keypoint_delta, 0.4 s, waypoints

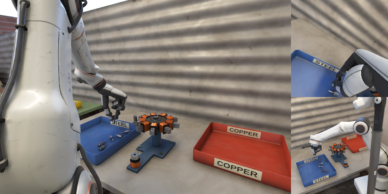R -176 305 810, 0 100 -1, 68 0 73, 0, tips 26 52 176, 22 82 178, 9 64 89, -14 61 79, -31 60 72. Base. Camera 414, -1 24 97, 100 3 0

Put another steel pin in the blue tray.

R493557503499500502499500502t499530488i506470487m500500500r499500500l501500500 B500500500
